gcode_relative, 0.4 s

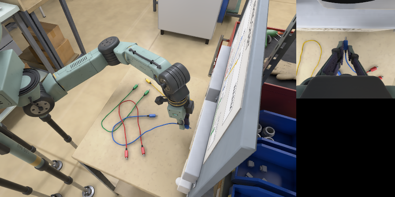R 760 -244 78, 17 -13 -98, -61 -79 0, 11. Base. Camera 569 -545 716, 12 58 -81, 96 -26 -4

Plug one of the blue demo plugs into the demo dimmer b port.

G91 G1 X5.3 Y-5.7 Z-0.5 A0.0 B0.0 C0.0 S0.1
